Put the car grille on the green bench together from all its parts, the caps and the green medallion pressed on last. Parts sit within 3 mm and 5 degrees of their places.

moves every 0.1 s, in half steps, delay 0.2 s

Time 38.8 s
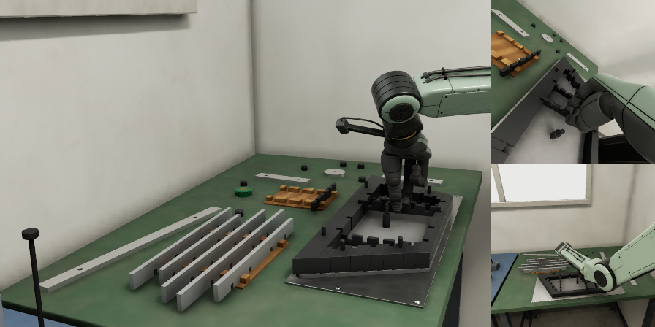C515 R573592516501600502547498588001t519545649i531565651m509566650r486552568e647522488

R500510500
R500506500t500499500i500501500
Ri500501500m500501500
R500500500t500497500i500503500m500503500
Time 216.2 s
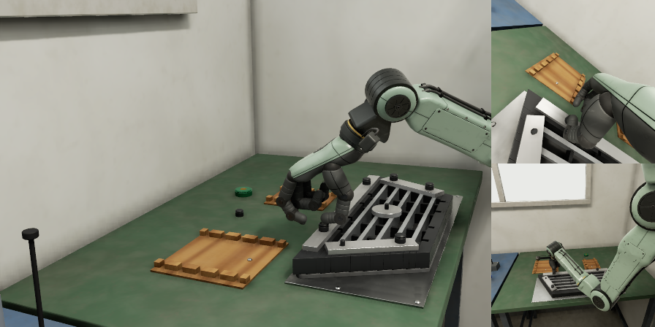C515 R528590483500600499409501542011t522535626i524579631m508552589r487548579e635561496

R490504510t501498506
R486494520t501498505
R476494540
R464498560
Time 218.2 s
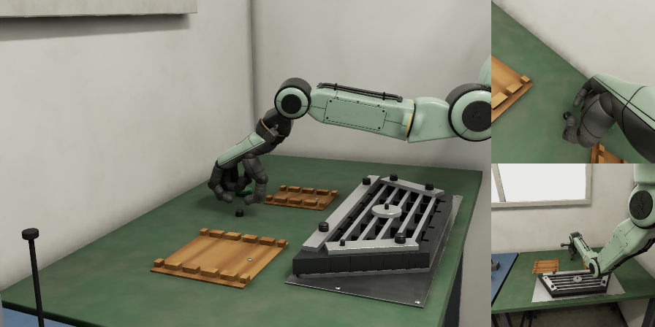C515 R493598539501600500409501542013t522533629i524579631m508552589r487548579e607547514

hold
R500510500
R500520500500502502500
R500524500
R500522500
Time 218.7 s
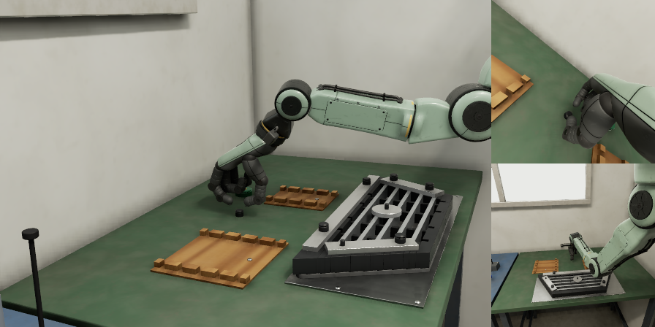C515 R493599539500600500409500542013t522533629i524579631m508552589r487548579e607547514

R500518500
R500514500t500502500i500498500
R500508500t500505500i500495500
R500504500i500495500
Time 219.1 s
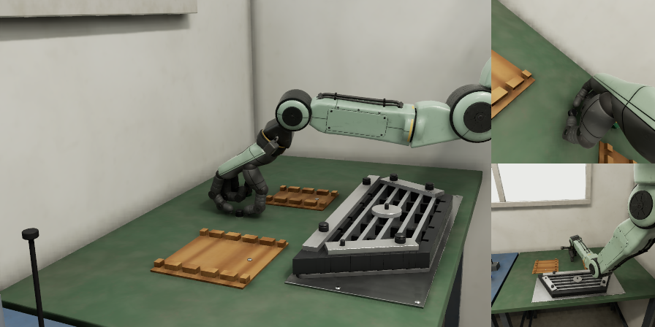C515 R493604539500600500410500543013t522533629i524579631m508552589r487548579e607548514

Ri500495500
Ri501495500
Rt500501500i501495500
Rt500498499i500498499
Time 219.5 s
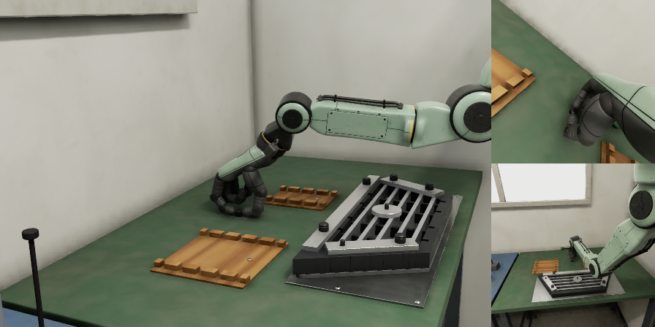C515 R493604539500600500410500543006t522538629i524574631m508552589r487548579e607548514

Rt501502498i501497498m500500498r500500498
Rt501506496i501494496m500500496r500500496
Rt501508496
R500494500t501509497i501492497m500500496r500500496
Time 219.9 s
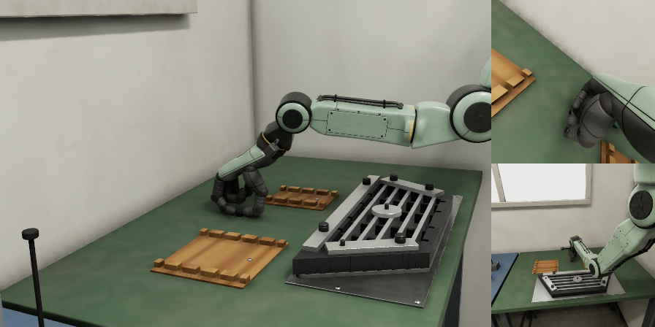C515 R493604539500600500410500543005t522537628i525571630m508553588r487548578e607548514

R502486498t501508498m500500496r500500497
R506474490m500500496r500500497
R514462478m500500496r500501497
R526450460m500500496r500501497
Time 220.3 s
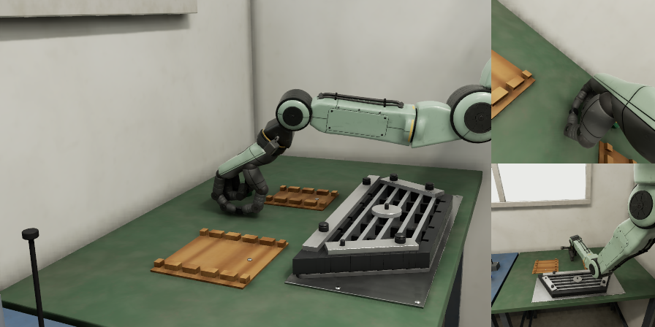C515 R493602538499600500410500543003t522539628i524570631m508553583r487548574e607548514

R536444442
R546448422m500500497r500501497
R554460412
R558476404m500501498r500501498
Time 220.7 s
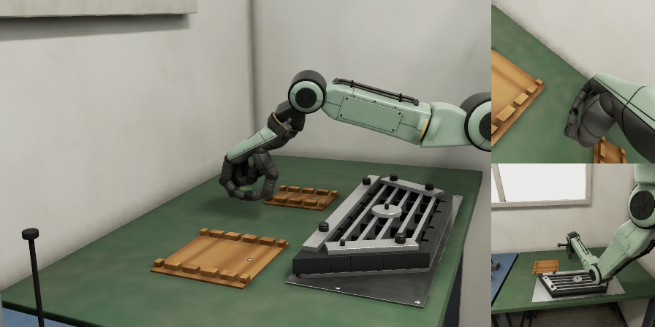C515 R500591528499600500410499543003t522539628i524570631m508553578r487549570e612551510

R560490400
R561498396m500501499r500502499
R563500396
R563500396
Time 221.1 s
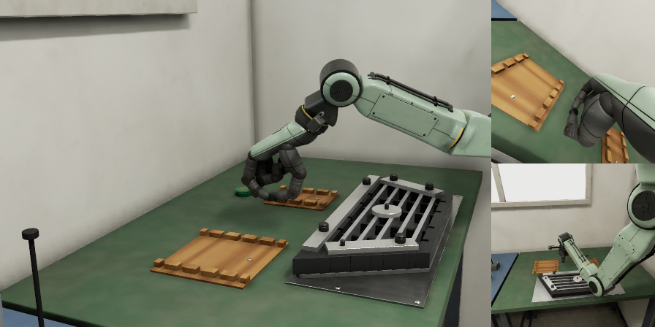C515 R512587507499600500410499543004t522539628i524570631m508554576r487551568e622557503

R563502396
R561502398
R560502402
R552504416
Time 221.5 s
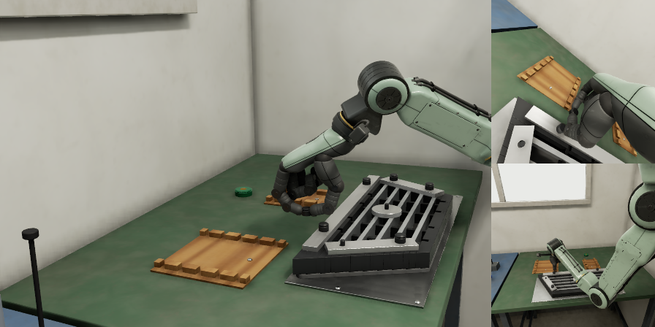C515 R526587484499600500410499543004t522539628i524570631m508554576r487552567e632560496

R540506434
R524508458
R512508478
hold
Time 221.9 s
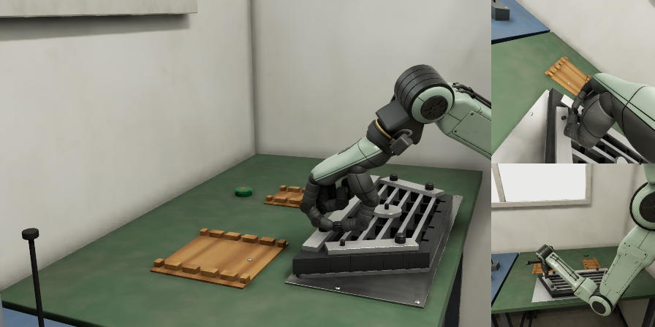C515 R536587467499600500410499543004t522539628i524570631m508554576r487552567e638562492

hold
R500500500
hold
hold
hold
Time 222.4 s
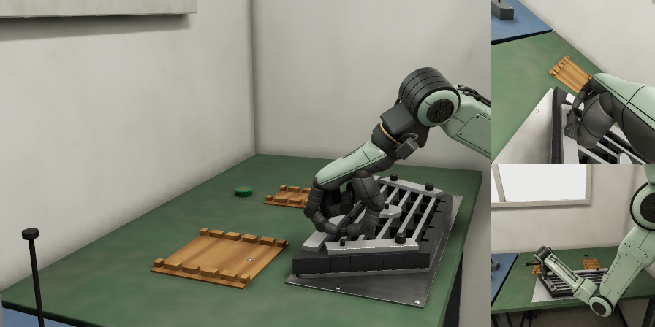C515 R537588465500600500410500543004t522539628i524570631m508554576r487552567e639562491

hold
R500504500
R500508500
R500510500
R500508500
R500506500
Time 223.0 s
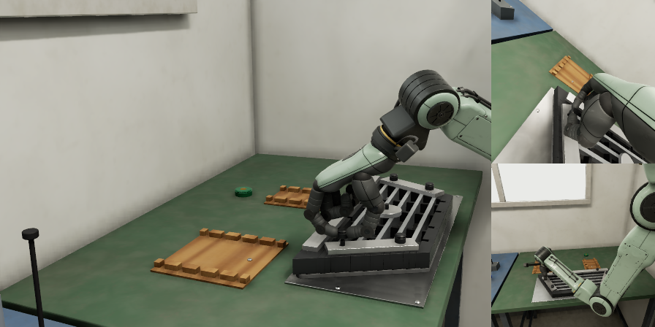C515 R537589465500600500410500543004t522539628i524570631m508554576r487552567e639562491

R500506500
R500506500
R500506500
hold
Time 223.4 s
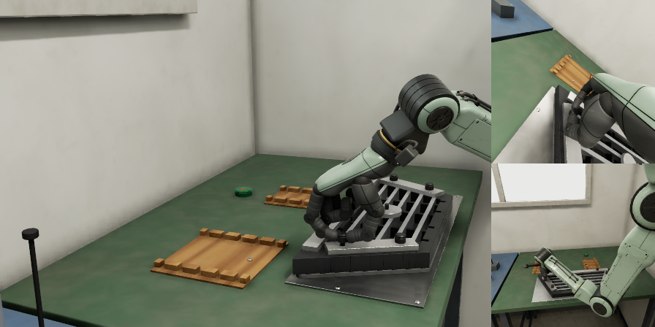C515 R537591465500600500410500543004t522539628i524570631m508554576r487552567e639562492

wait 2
R500502500t501504499i501496498
R500504500t500500499i500499500
Rt500499500i500501500
hold
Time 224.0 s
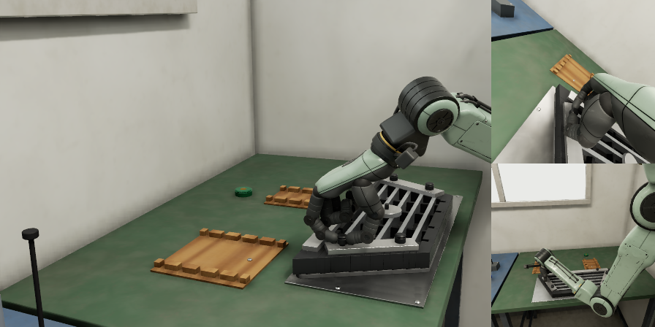C515 R537592465500600500410500543004t522539628i524570631m508554576r487552567e640562492

Rt500499500i500501500
R500498500t500498500i500501500
R500488500t500494501i499505499m500500501r500500501
R498480500t500494500i499508499m500499506r500498505
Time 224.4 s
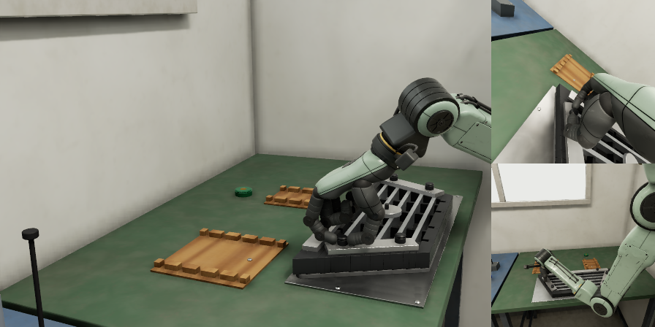C515 R537592465500600500410500543006t522538628i524572631m508554576r487552567e640562492

R488480506t500497500i499506499m500498509r500499506
R480486510t500501500i500503500m500498509r500499506
R480500510m500500507r500499506
R486514506m500501505r500498505
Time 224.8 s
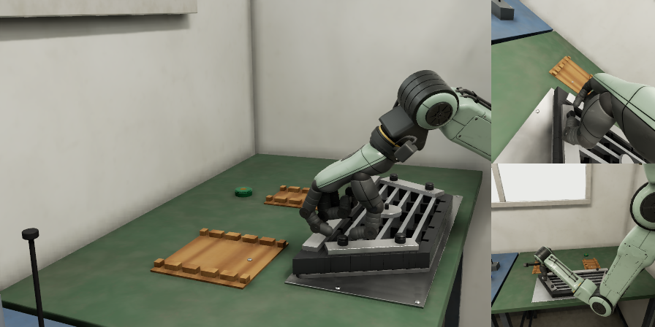C515 R536589466499600500410500543015t522532628i523579630m508553581r487551571e638562491

R494520504t500501500r500498505
R500524502i500499500
R502528502
R500530502
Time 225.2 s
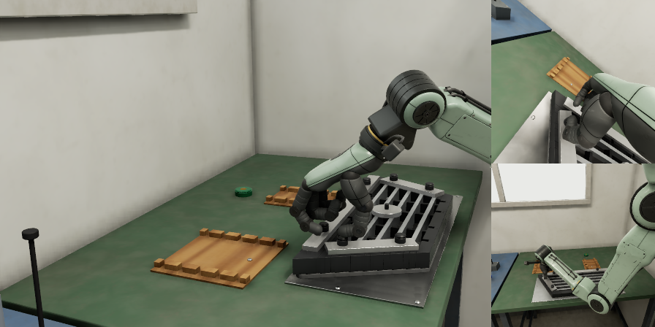C515 R533589467500600500410500543012t522534627i524579630m508553589r487549578e636561491

R498530502
R498528502502500498500
Rt501498505
hold
